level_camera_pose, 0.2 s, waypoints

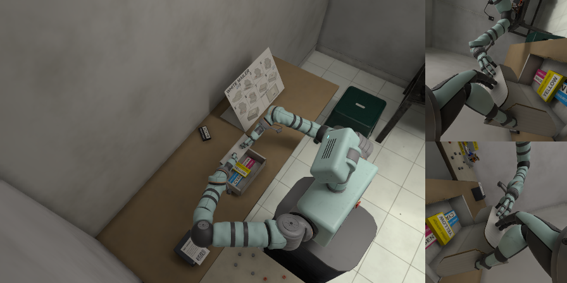R 92 1345 802, -56 83 0, -52 -35 -78, 78, tips 14 -7 104, 17 84 105, 3 83 105. L -3 1345 685, -12 83 55, -66 34 -66, 77, tips 14 6 104, 18 -84 105, 3 -82 105. Base. Camera 1542, -5 86 52, 100 6 0
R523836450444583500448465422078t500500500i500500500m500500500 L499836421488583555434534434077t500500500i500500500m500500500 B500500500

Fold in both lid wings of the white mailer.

R522836449440580500451463421062t501506502 L500836423487580559432537436062t501494501m500500501 B500500499
